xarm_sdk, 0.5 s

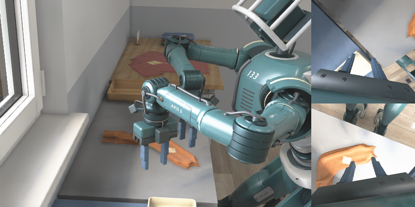R 308 48 841, 1 -4 -100, -55 84 -4, 48. L 402 283 884, 0 0 -100, -83 -56 0, 48. Base. Camera 356 1307 1461, 4 -93 -37, -100 -6 3
right.set_servo_cartesian([308.3, 48.5, 841.4, -177.7, -0.7, -146.9])
right.set_gripper_position(370)
left.set_servo_cartesian([401.7, 282.6, 884.1, -179.9, -0.1, -56.0])
left.set_gripper_position(367)
base.move(0.0, 0.0, 0.0)

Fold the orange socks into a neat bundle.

right.set_servo_cartesian([311.6, 48.8, 782.8, -177.5, -0.4, -147.3])
left.set_servo_cartesian([401.7, 282.4, 884.1, -179.9, -0.1, -56.0])
base.move(0.0, 0.1, 0.0)
